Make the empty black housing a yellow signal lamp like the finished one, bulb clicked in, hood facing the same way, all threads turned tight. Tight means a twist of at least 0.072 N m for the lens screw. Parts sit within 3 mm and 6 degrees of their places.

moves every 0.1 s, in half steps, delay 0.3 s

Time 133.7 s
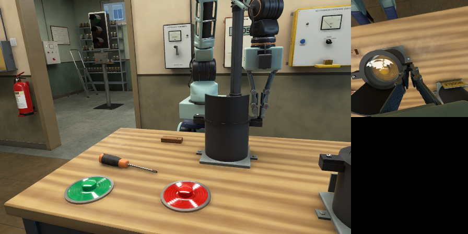C516 R558548414500600499595500470007e530441488

R498502500500608500500
R498502500500610502500
R498502500502612502500
R498502500502610500500
R498502500500608500500
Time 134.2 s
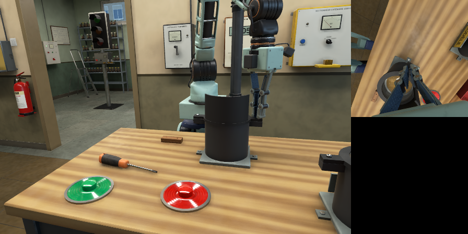C516 R558548414500600498534499406007e532441489

R498500500500610500500
R498500500500610500500
R498500500500608500500
R498500500500608500500
R498500500500604500500
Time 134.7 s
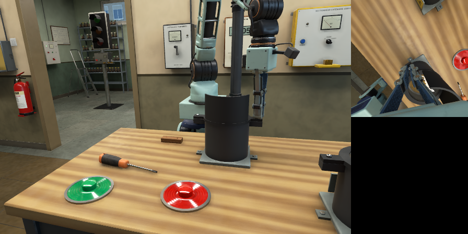C516 R558548414500600499428499430007e534441490

R498500500500592502500
R498500500500554502500
hold
R498500500500502500500
hold
